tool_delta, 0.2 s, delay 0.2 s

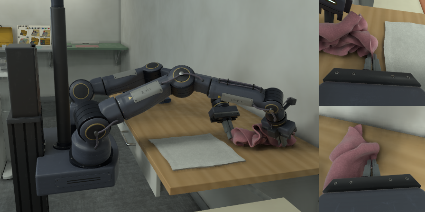R 477 465 1144, 41 83 39, 63 5 -77, 3. L 293 461 1191, 24 71 -67, -94 0 -33, 3. Base. Camera 1354, 1 28 96, 100 -3 0

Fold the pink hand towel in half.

R520496459496504501498 L519489464506496505497 B500500500
